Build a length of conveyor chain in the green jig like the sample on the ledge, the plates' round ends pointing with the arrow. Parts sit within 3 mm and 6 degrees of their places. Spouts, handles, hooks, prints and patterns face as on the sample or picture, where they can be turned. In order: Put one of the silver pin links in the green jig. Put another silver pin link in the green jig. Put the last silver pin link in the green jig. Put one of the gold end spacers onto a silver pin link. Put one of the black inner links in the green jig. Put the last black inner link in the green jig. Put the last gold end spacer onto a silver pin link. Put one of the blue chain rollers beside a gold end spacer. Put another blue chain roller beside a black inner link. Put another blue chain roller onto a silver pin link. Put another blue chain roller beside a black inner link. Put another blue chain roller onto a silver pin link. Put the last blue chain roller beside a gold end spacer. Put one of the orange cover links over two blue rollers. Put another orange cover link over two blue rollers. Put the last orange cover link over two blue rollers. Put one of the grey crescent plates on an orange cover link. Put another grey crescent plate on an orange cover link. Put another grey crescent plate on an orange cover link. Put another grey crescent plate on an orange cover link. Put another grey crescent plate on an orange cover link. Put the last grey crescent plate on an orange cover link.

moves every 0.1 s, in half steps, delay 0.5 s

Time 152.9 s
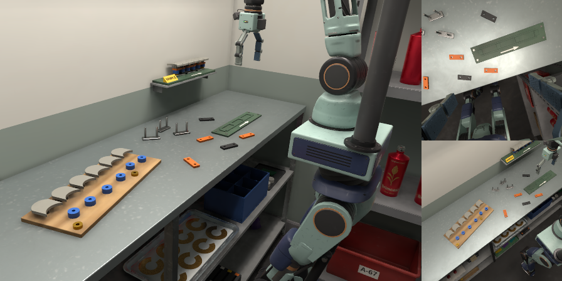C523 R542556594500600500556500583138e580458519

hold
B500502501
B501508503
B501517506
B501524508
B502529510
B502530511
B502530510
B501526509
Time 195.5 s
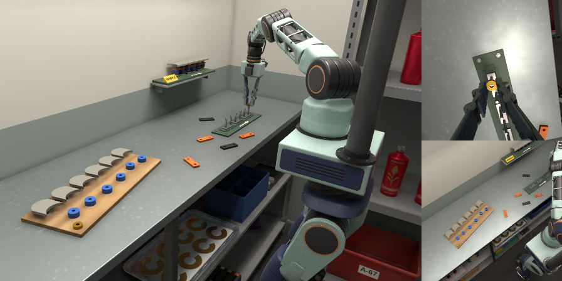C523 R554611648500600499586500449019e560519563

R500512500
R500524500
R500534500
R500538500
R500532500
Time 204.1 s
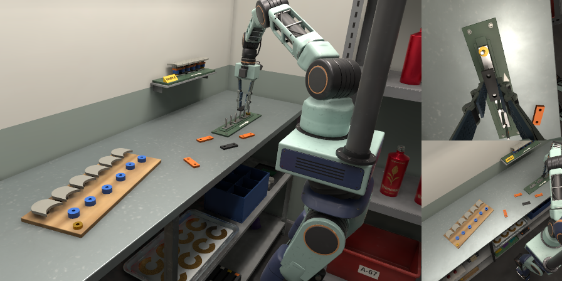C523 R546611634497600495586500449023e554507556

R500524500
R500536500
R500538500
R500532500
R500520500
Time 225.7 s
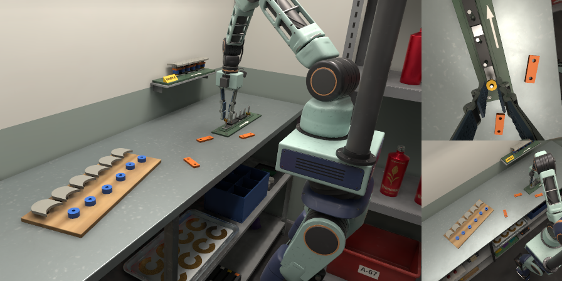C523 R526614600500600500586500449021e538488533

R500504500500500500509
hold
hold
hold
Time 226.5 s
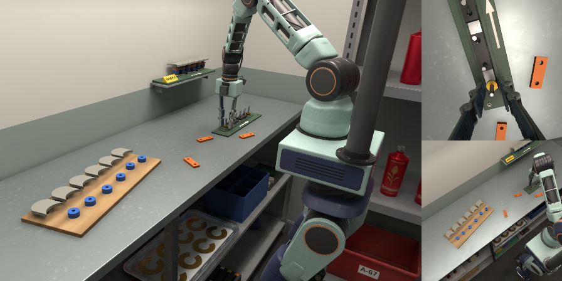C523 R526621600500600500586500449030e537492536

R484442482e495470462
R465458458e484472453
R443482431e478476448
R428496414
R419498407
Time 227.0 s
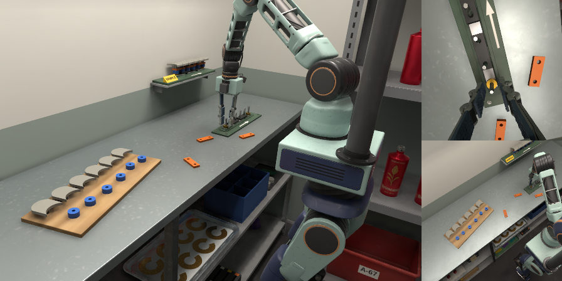C523 R526618600500600500586500449031e538490534

R416500401
R417500400
R417500403
R417500403
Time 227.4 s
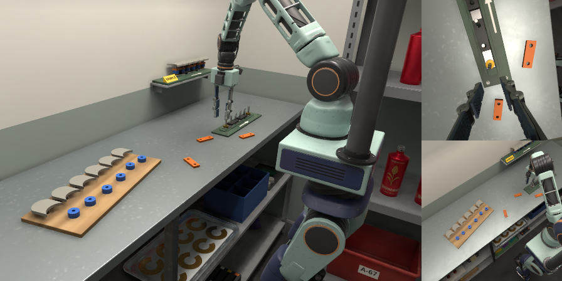C523 R518609591500600500586500449038e536483524

R417500403
R416500401
R417500403
R419500404
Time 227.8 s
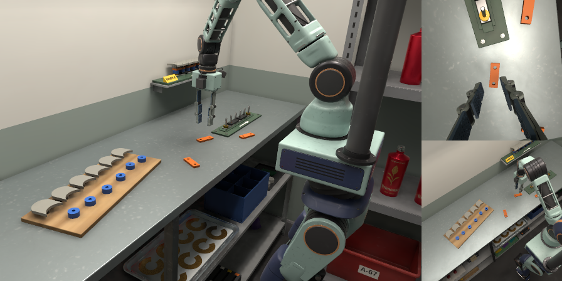C523 R501609570500600500586500449038e530480510

R419502404
R416502404
R422500409
R433502421
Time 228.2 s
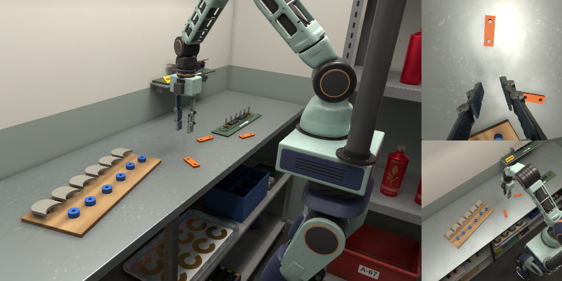C523 R483609548500600500586500449038e525480497

R449514442
R467528462
R484528482
R495520493
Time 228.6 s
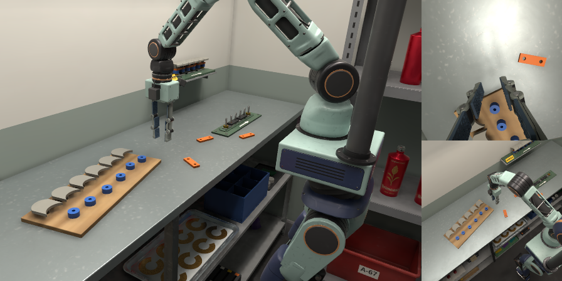C523 R465609527501600500586500449038e520483485

R498510499
R499504502
hold
hold
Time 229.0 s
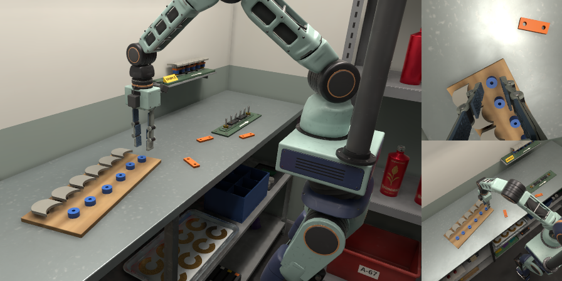C523 R454612513501600500586500449038e515489478

R500510500
R500520500
R499526502
R499524502
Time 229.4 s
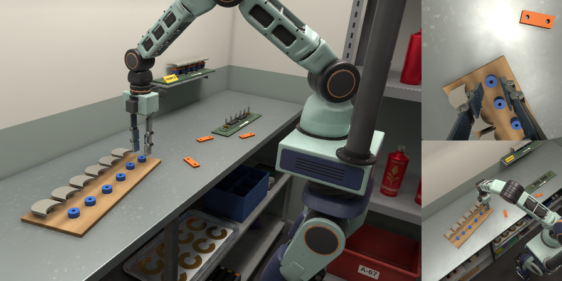C523 R453615512500600500586500449038e514490478

R500520500
R500512500
R500506500
hold
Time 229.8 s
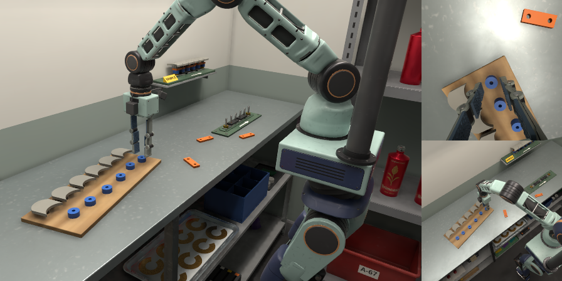C523 R453617512500600500586500449038e513491478

hold
R502500501500500500479
hold
R500500500
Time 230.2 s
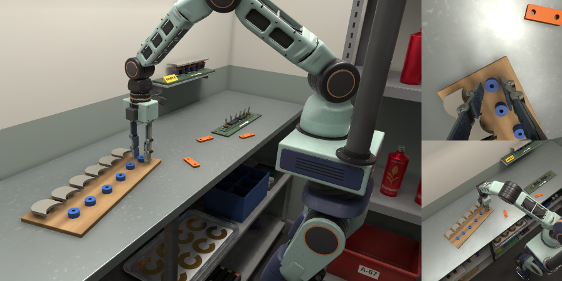C523 R453621512500600500586500449038e511494479

hold
hold
hold
hold
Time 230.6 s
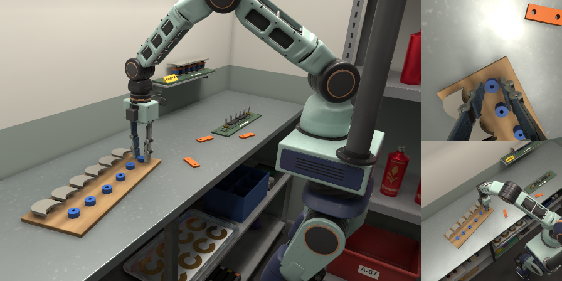C523 R453621512500600500586500449030e511494479

hold
R500484500
R502464501
R509438510
R518422525
R536432548
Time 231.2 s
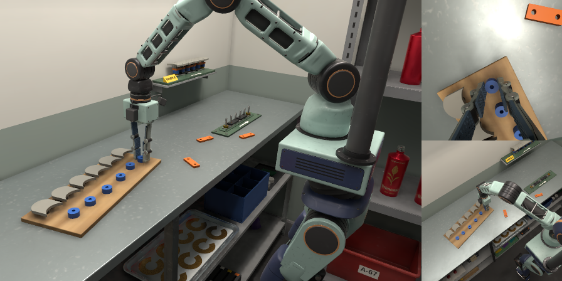C523 R453621512500600500586500449026e511494479

R555456572
R568480588
R576494597
R576500600e518488547
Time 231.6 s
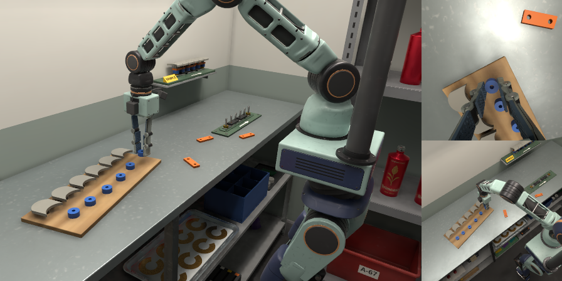C523 R453614513500600500586500449026e515489479

R577500601e516492547
R577500601
R576500602
R577500601
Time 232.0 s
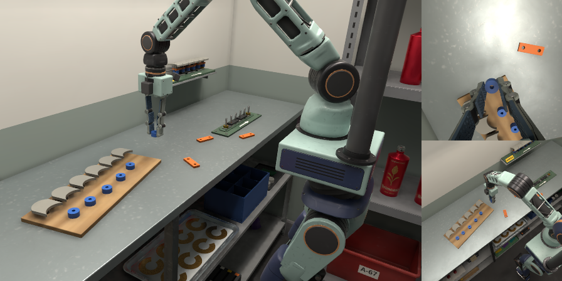C523 R464603528500600500586500449026e522481485

R577500601
R577500601
R577500601
R576500602
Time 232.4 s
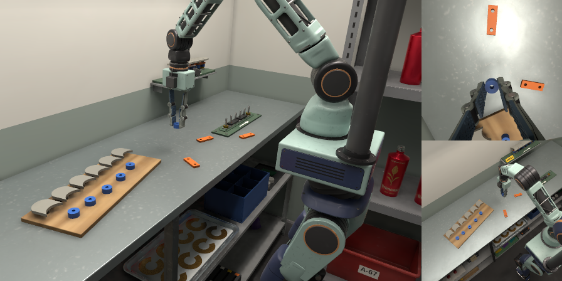C523 R481603550500600500586500449026e526479497

R576500602
R576500600
R577500601
R578500604
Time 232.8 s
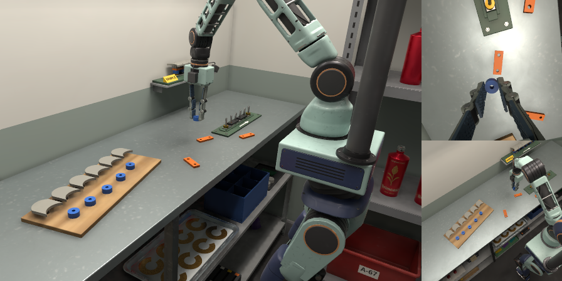C523 R497603572500600499586500449026e530480510

R577500601
R576500600
R576500600
R576500602
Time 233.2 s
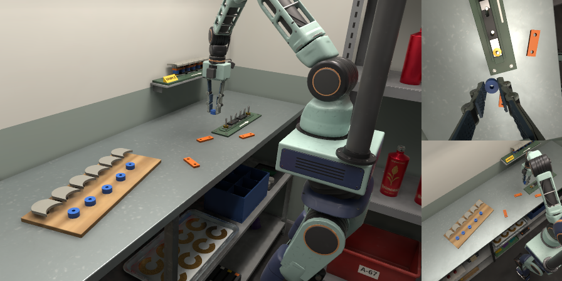C523 R514603595500600499586499449026e535484525

R576500602
R573500594503502500500
R564502582
R547510562
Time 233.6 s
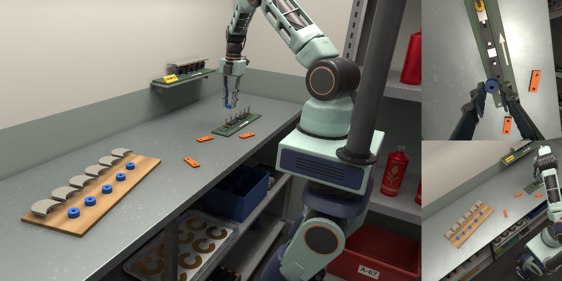C523 R531603617500600499586499449026e542492540

R531522544
R515522523
R505516509
R500508503
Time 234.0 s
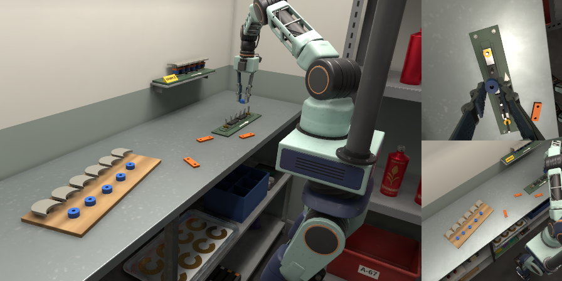C523 R547603639500600499586499449026e553506555

hold
hold
hold
R498504499
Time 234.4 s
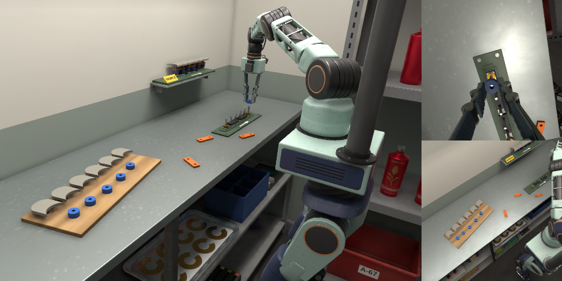C523 R554607649500600499586500449026e560518563

R497510497500498500500
R497512497
R501510498
R500510500
R500508500
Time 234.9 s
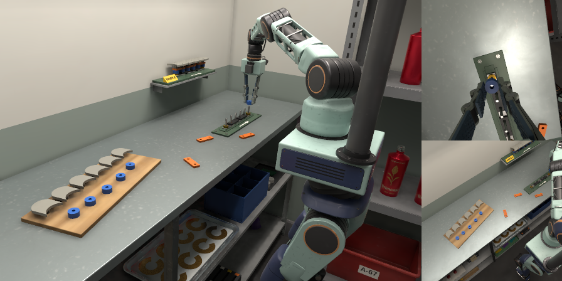C523 R554608649500600500586500449026e560518563

R500506500
R500502500
hold
hold
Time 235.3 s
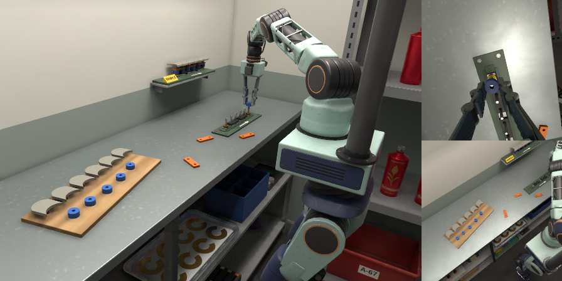C523 R554610649500600500586500450026e559519563

R500508500
R500518500
R500528500
R500532500
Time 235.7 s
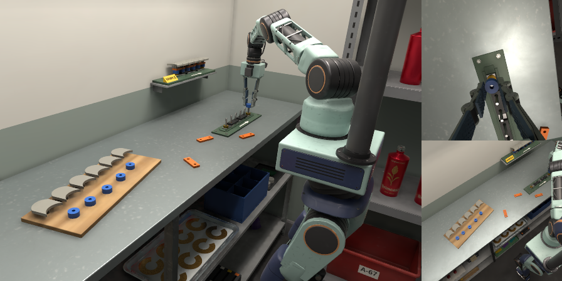C523 R554611649500600500586500450026e559519563

R500526500
R500516500
hold
R500502500500500500510
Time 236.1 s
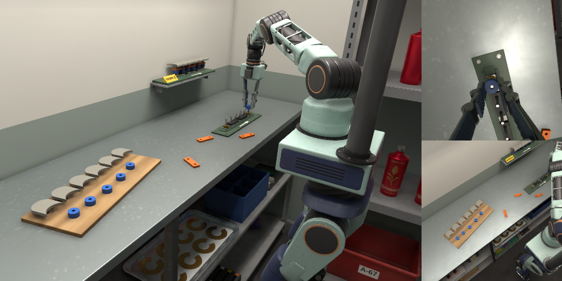C523 R554614649500600500586500450026e559520564

R500502500498500499509
hold
hold
hold
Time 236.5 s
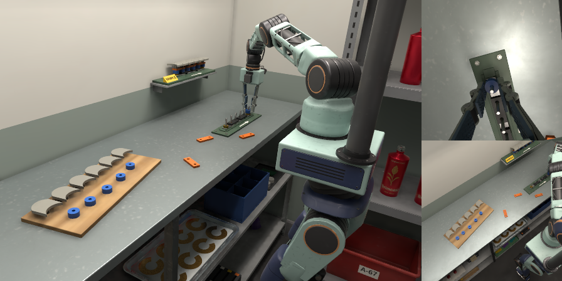C523 R554619649500600500586500450026e559523564

hold
R500484500
R498468499502500501503
R492452488
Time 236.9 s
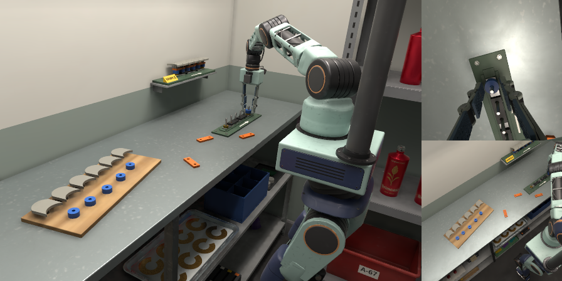C523 R554619648501600499586499450035e559524565

R482450475
R461464450e455436460
R442486423498500499500e441430446
R429496404
R427498397
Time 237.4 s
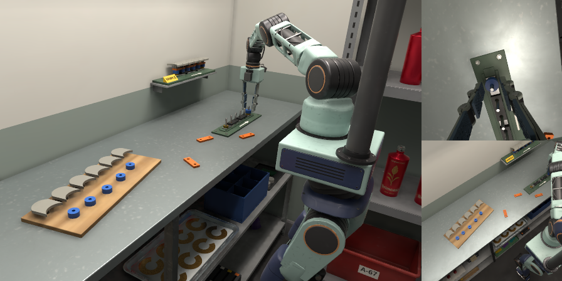C523 R554616649500600500586500450037e559521564

R424500395
R424502395
R424502395
R424500398
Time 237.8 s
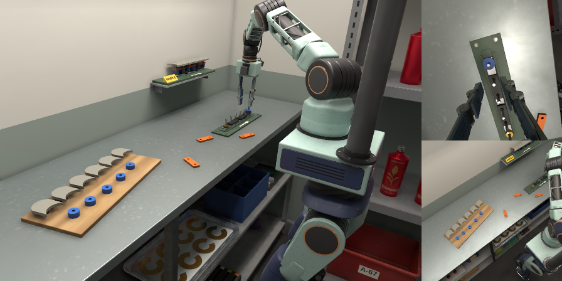C523 R546608638500600500586500450038e551507555

R424500398
R422502396
R425500396
R425500396
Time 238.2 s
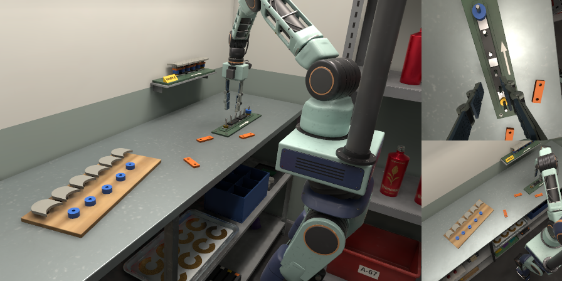C523 R530608616500600501586500449038e541493539

R424500398
R424500398
R424500398499500502500e476492435
R424500398
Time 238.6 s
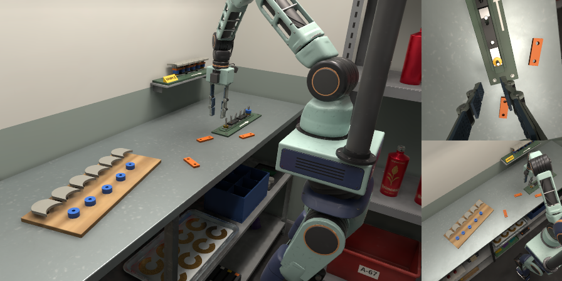C523 R514608593501600501586500449038e534485524

R425500399
R424500398
R424500398
R424500398
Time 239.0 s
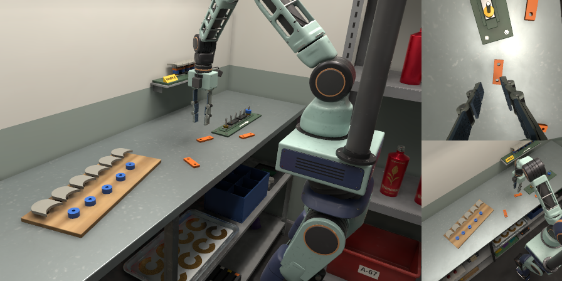C523 R495608567501600501586500449038e527480506

R425500399
R425500399
R423500399
R424500400
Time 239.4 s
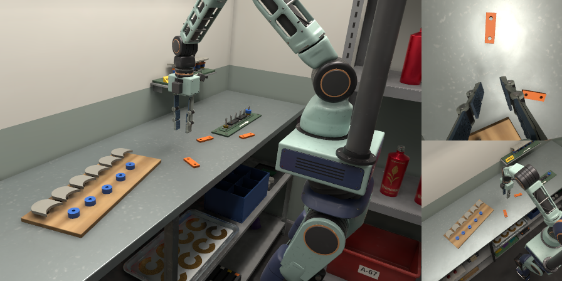C523 R481608547500600500586500449038e524480495

R432502407
R440504419
R455518442
R472530461
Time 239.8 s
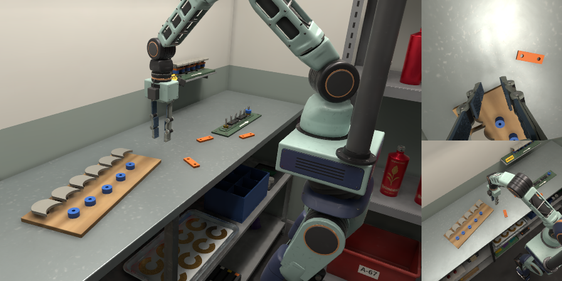C523 R465608524500600500586500449038e520482483

R487530481
R494520495
R499510502
hold
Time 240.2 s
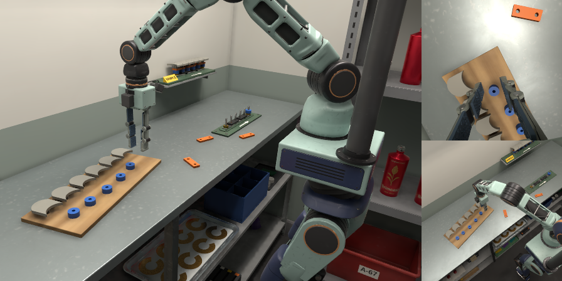C523 R450608504501600501586500449038e516488473

hold
R501510498
R500520500
R500526500
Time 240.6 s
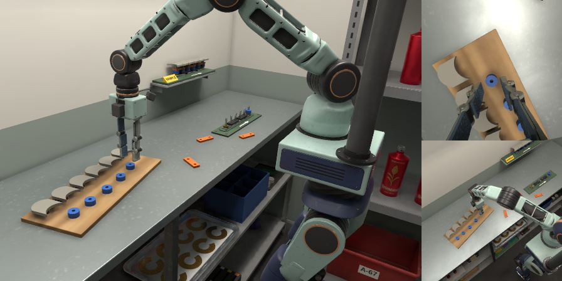C523 R446614498500600500586500449038e513493470

R500526500
R502522501
R500514500
hold
